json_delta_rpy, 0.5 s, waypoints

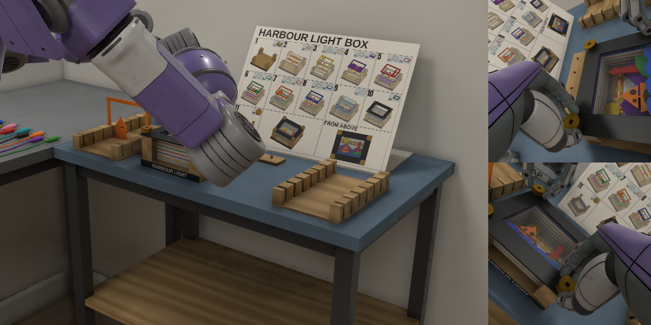R 477 -73 91, 0 -1 -100, 98 20 0, 17, tips 14 30 124, 23 63 125, 6 62 124, -10 41 63. L 595 74 92, 0 0 -100, -55 83 0, 17, tips 14 -32 124, 23 -64 125, 6 -64 125, -10 -40 63. Base. Camera -519 -898 503, 77 55 -34, 59 -81 2

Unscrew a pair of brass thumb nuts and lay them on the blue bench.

{"right": {"position": {"x": 0.5, "y": 0.5, "z": 0.1}, "rotation": {"roll": 0.2, "pitch": 0.1, "yaw": 63.1}, "grip": 0.02, "thumb": {"thumb_x": 1.2, "thumb_y": 11.2, "thumb_z": -3.0}, "index": {"index_x": -0.7, "index_y": -6.1, "index_z": -0.7}, "middle": {"middle_x": 0.0, "middle_y": -3.4, "middle_z": -0.6}, "ring": {"ring_x": 0.0, "ring_y": 1.0, "ring_z": -4.8}}, "left": {"position": {"x": 1.1, "y": -1.0, "z": 1.2}, "rotation": {"roll": -0.6, "pitch": 0.1, "yaw": 62.7}, "grip": 0.02, "thumb": {"thumb_x": 1.5, "thumb_y": -10.1, "thumb_z": -2.6}, "index": {"index_x": -0.7, "index_y": 6.2, "index_z": -1.8}, "middle": {"middle_x": 0.2, "middle_y": 4.1, "middle_z": -1.5}, "ring": {"ring_x": 0.0, "ring_y": 0.0, "ring_z": -4.8}}}
